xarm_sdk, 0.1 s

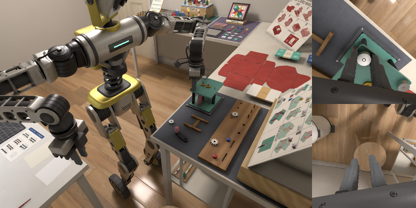R 301 -358 194, 0 0 -100, -50 87 0, 20. L 291 258 124, 0 0 -100, -54 84 0, 24. Base. Camera 763 -420 715, -57 50 -65, 71 70 -8
right.set_servo_cartesian([300.9, -357.9, 194.3, 179.9, 0.1, -150.2])
right.set_gripper_position(154)
left.set_servo_cartesian([291.5, 257.6, 124.3, -179.9, -0.3, -147.3])
left.set_gripper_position(184)
base.move(0.0, 0.0, 0.0)

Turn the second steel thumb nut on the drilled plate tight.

left.set_servo_cartesian([291.5, 257.5, 124.6, -179.9, 0.0, -175.0])
left.set_gripper_position(3)
base.move(0.0, -0.1, 0.0)
